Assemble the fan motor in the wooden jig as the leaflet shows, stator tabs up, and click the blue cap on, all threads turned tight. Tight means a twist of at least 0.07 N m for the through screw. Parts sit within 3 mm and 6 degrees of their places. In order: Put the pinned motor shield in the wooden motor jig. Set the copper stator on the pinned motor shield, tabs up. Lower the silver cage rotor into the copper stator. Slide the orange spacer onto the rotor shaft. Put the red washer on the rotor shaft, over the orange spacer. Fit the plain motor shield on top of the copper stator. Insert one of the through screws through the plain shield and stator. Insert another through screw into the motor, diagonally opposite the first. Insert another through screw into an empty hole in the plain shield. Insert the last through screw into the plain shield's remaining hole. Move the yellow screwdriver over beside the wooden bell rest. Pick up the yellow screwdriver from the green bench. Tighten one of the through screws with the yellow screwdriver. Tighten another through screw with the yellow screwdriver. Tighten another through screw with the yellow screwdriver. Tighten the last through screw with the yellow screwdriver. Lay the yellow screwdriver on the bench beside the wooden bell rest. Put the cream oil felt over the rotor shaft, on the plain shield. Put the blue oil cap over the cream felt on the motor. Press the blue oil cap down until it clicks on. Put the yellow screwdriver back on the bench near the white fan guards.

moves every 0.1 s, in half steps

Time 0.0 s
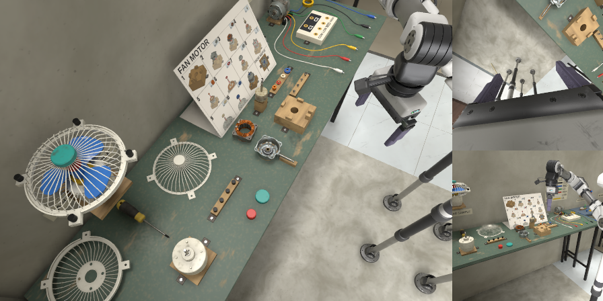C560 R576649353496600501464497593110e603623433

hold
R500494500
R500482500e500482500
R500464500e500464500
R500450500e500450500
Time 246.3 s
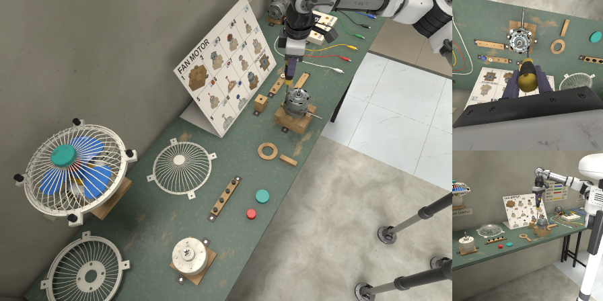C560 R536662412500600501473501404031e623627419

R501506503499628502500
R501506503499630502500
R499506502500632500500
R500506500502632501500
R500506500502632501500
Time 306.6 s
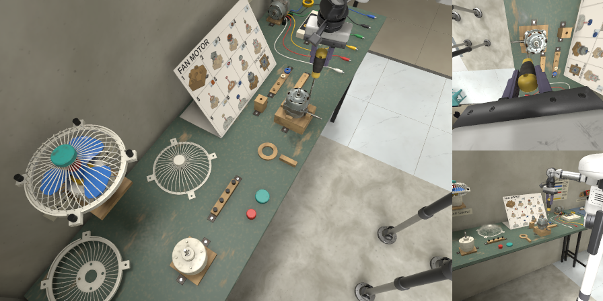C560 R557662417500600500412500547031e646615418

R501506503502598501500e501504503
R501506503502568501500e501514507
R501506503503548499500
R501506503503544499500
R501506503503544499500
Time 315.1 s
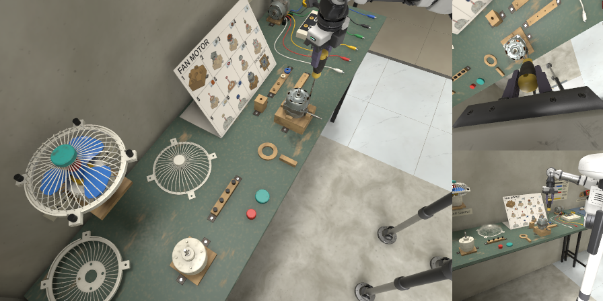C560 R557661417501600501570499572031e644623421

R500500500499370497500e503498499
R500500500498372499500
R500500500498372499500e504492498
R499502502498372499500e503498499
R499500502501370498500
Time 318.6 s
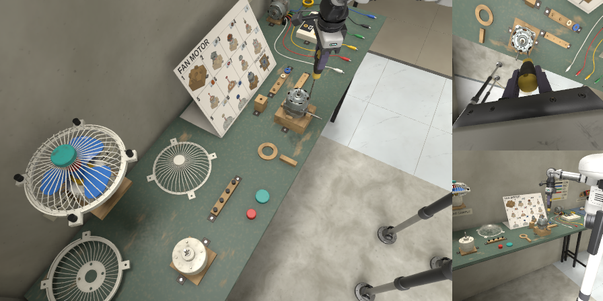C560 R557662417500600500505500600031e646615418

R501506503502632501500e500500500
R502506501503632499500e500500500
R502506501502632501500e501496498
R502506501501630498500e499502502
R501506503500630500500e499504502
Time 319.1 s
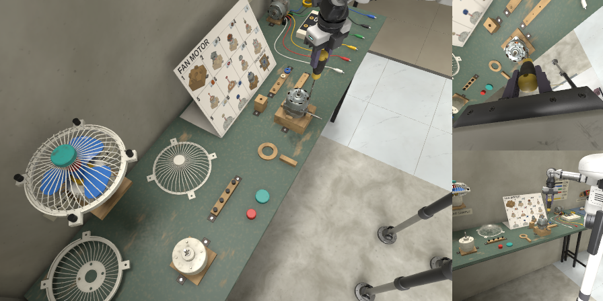C560 R557662417500600500592500540031e646615418

R501506503501630498500e499496497
R502506501501626498500e499504502
R500504500501598498500
R502502501501568498500
R502500501501550498500
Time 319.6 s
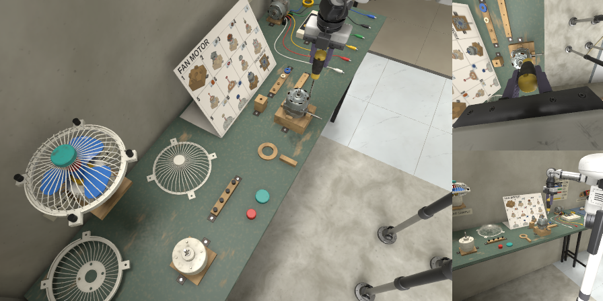C560 R556662417500600500588500452031e646614418

R502498501501544498500
R500498500501542498500e497504501
R500496500501532498500e495522509
R502496501501478498500
R502496501499416497500
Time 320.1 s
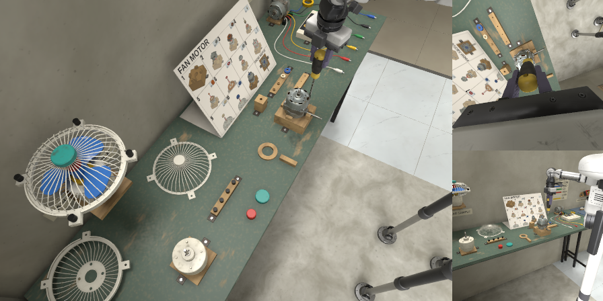C560 R556662417500600500575500434031e646616418

R500500500498378499500
R500500500498372499500
R500500500500372500500
R500500500500372500500
R500500500500370500500e499506502
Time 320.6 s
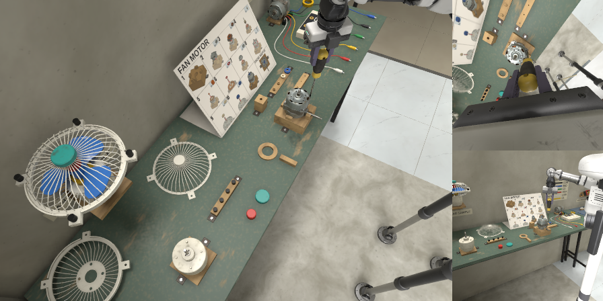C560 R557662417501600500594499535031e644624421

R500500500499370497500e500498500
R500500500501372498500
R500500500498372499500e503498499
R499500502498370499500
R500500500498370499500e504494498
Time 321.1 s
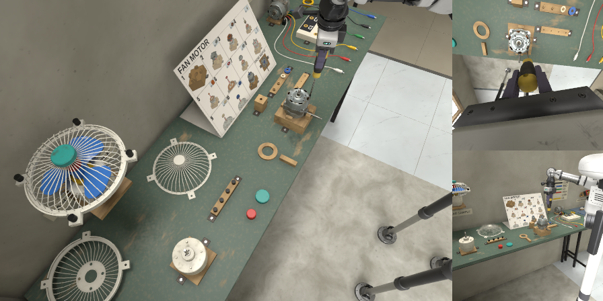C560 R557662418501600501510499599031e644624421

R500500500500370500500e503496499
R502500501500372500500
R499500502500372500500e501494498
R497502501501372498500
R498500499501370498500e503498499
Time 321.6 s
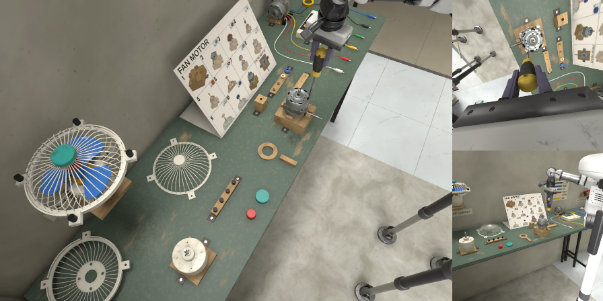C560 R557662418500600501415499553031e645623421

R499500497498370499500e500500500
R500500500498370499500
R500500500498372499500e500498500
R498500499501372498500e498498499
R500500500501372498500
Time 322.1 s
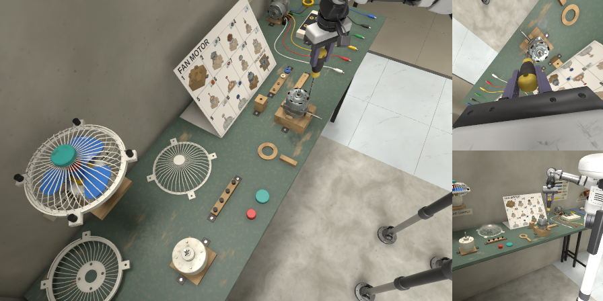C560 R556662418500600500415500448031e645623421

R500504500501370498500e499508502
R500508500498378499500e502500501
R500506500500420500500
R500506500500466500500
hold
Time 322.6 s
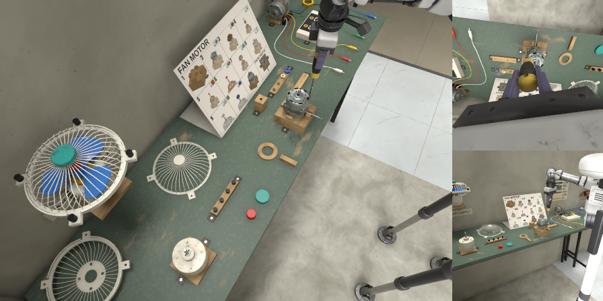C560 R557662417500600500479500402031e645625421

hold
hold
R500506500500550500500
R500508500500600500500
R499508502500628500500
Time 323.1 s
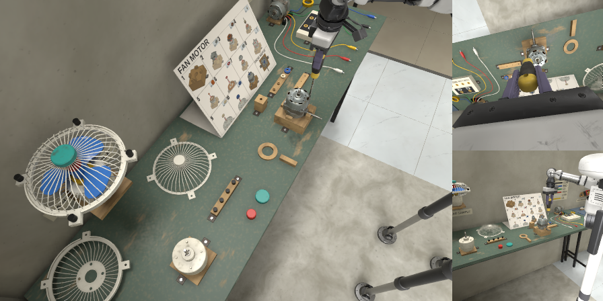C560 R557662417500600500441500419031e645623421

R500506500502630501500
R500506500502632501500e509460484
R500506500502632501500
R501506503502632501500e503488495
R501506503502632501500
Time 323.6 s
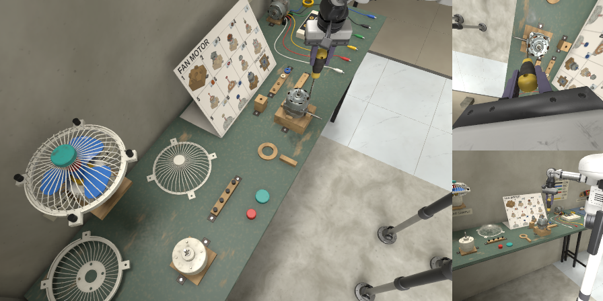C560 R557662417500600500402500517031e646615418

R501506503502632501500e501506503
R501506503502630501500
R501506503502630501500e500510504
R501506503502632501500
R502506501503632499500e499506502
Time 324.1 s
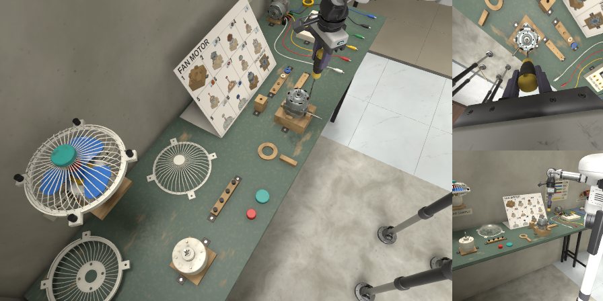C560 R557662417500600500472500596031e646615418

R502506501503632499500e498498499
R502506501503632499500e498510503
R502506501501632498500e500500500
R502506501501630498500e500500500
R502506501501630498500e498496499
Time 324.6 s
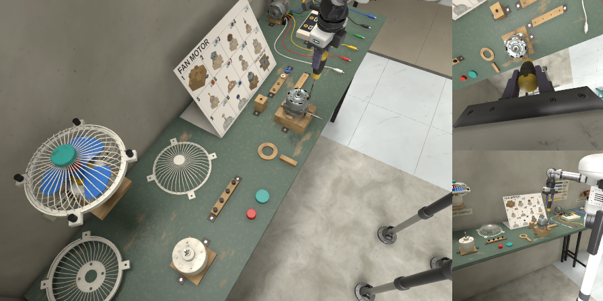C560 R557662417500600500573500568031e646615418

R502506501501632498500e499494497
R502506501501632498500e497502501
R500506500501632498500e498498499
R500504500501630498500e496506502
R502500501500632500500
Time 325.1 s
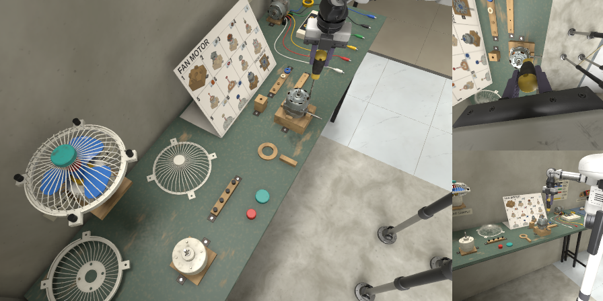C560 R556662417500600500593500464031e646615418

R502496501500616500500e498506503
R502496501501532498500
R500498500499438497500
R500500500499384497500
R500500500499372497500
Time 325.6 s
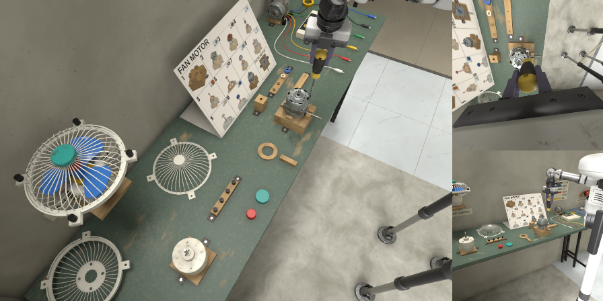C560 R557662417501600500598499480031e645619420

R500498500501372498500
R502500501500372500500
R502500501498370499500e502504501
R500500500498370499500
R500500500501372498500e501496498
